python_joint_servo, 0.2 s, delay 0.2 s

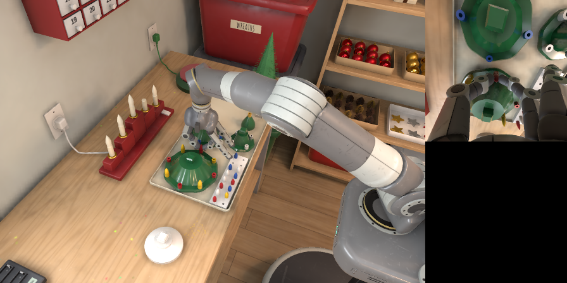R joints -25 51 -53 90 25 73 108, 653 -103 55, 0 0 -100, -98 -20 0, 7, tips 0 -16 175, 30 107 171, 0 14 177, -30 107 171. Torso joints 743. Camera 322 626 896, 26 -65 -72, -92 -40 3
arm.servo_j([-0.441, 0.897, -0.932, 1.576, 0.436, 1.278, 1.880])
arm.gripper.move(0.007)
arm.move_thumb(0.000, -0.016, 0.175)
arm.move_index(0.030, 0.107, 0.171)
arm.move_middle(0.000, 0.014, 0.177)
arm.move_ring(-0.030, 0.107, 0.171)
torso.move(0.743)

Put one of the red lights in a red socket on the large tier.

arm.servo_j([-0.441, 0.896, -0.931, 1.576, 0.435, 1.278, 1.877])
arm.gripper.move(0.011)
arm.move_thumb(0.000, -0.018, 0.176)
arm.move_index(0.030, 0.108, 0.171)
arm.move_middle(0.000, 0.017, 0.177)
arm.move_ring(-0.030, 0.108, 0.170)
